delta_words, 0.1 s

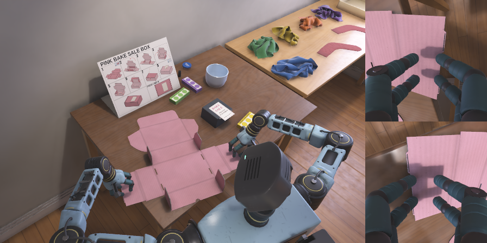R 325 1066 807, -34 93 -14, -86 -37 -36, 23, tips 18 -21 132, 19 18 131, -19 18 131, -19 -21 132. L -170 1066 597, 34 93 15, -85 37 -37, 23, tips 18 21 132, 19 -18 131, -19 -18 131, -19 21 132. Base. Camera 1093, 5 73 68, 100 -7 0

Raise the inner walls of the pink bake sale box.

R left 6 up 18 near 3 tipaway 0 close 14t500504499i500500500m500500500r500503499 L right 6 up 19 away 3 tipaway 0 close 14t500497499i500500500m500500500r500497499 B500500500
